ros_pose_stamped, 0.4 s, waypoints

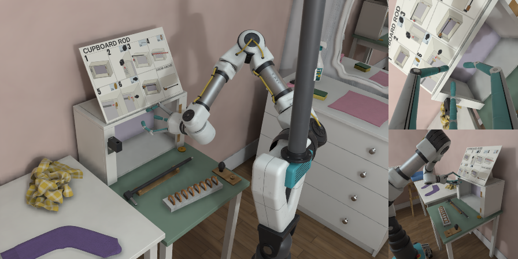R 650 -53 309, 97 -9 -23, -23 1 -97, 49, tips 0 -20 200, 32 18 200, -32 18 200. Base. Camera -282 939 1133, 49 -68 -54, -79 -61 7
pose: {position: {x: 0.6500, y: -0.0533, z: 0.3093}, orientation: {x: -0.529, y: 0.577, z: -0.461, w: 0.416}}
gripper: {position: 0.0493}
thumb: {thumb_x: 0.0000, thumb_y: -0.0201, thumb_z: 0.2001}
index: {index_x: 0.0317, index_y: 0.0184, index_z: 0.1996}
middle: {middle_x: -0.0317, middle_y: 0.0181, middle_z: 0.1996}
base: {forward: 0.0000, left: 0.0000, turn_left: 0.000}

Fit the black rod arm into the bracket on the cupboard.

pose: {position: {x: 0.5996, y: -0.0475, z: 0.2679}, orientation: {x: -0.592, y: 0.647, z: -0.357, w: 0.321}}
gripper: {position: 0.0736}
thumb: {thumb_x: 0.0000, thumb_y: -0.0431, thumb_z: 0.1994}
index: {index_x: 0.0376, index_y: 0.0215, index_z: 0.1994}
middle: {middle_x: -0.0371, middle_y: 0.0213, middle_z: 0.1995}
base: {forward: 0.0001, left: 0.0000, turn_left: 0.000}
